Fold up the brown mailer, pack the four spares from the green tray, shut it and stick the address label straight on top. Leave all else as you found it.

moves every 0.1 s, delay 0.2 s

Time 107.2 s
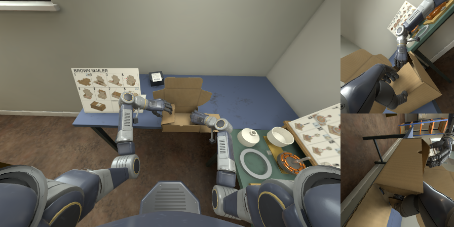C552 R545658364511565575401499516000t507536624i522547625m505549623r488549623l472549609e554634251 L493638357535591522407536500047t526477622i521414625m504416625r487416622l472413610e457626279 E500553

Lt487518499
Lt500494501i500505501
Lt505487502i500507501
Lt505489501i500508500m500500501
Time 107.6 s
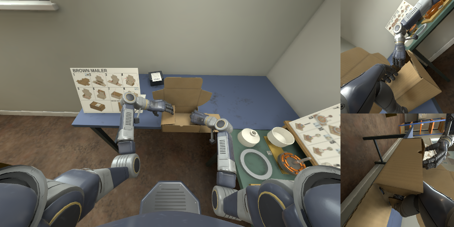C552 R545658363511565575401499516000t507536624i522547625m505549623r488549623l472549609e554634249 L494642357535591521406535501080t509505623i521407625m504414625r487415622l472412610e457626278 E500553

Lt503494500i500508500
Lt501497500i500509500
Li501508500
Li501508500
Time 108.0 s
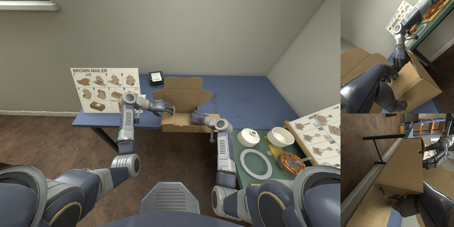C552 R545658363511565575401499516000t507536624i522547625m505549623r488549623l472549609e554634249 L494642357535591522407536501064t515492624i521411625m504414626r487415622l472412610e457626278 E500553

hold
Li500506500
L500504500500500501500t500499500i500504500r500502500l500503500
L502508501503501504500t500493500i500505500m500502499
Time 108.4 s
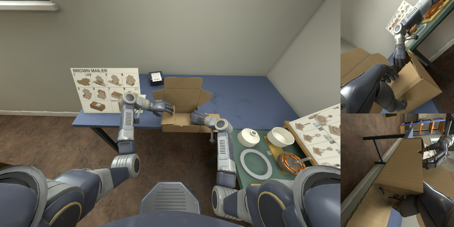C552 R545658363511565575401499516000t507536624i522547625m505549623r488549623l472549609e554634249 L494642357535591522407536501062t515492624i521414625m504414626r487415622l472412610e457626278 E500553

L504513503506502506500t501487499i500507500m500504499r500503500l500503500
L504514503508501507500t501480498i499511500m500506499
L503513502508500506500t501485499r500505500l500504500
L503511502505500504500t500495500i500504500m500500501
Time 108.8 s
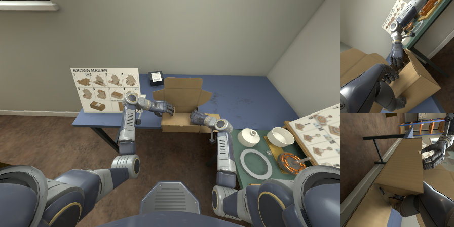C552 R545658363511565575401499516000t507536624i522547625m505549623r488549623l472549609e554634250 L495644358531591526405530505054t516486624i521417625m504417625r488417622l472415610e457626278 E500553

Lt499500501i500501500
Lt499502500i500499500m500497500
Lt499502500i500498500m500498500
Lt499502500i500498500
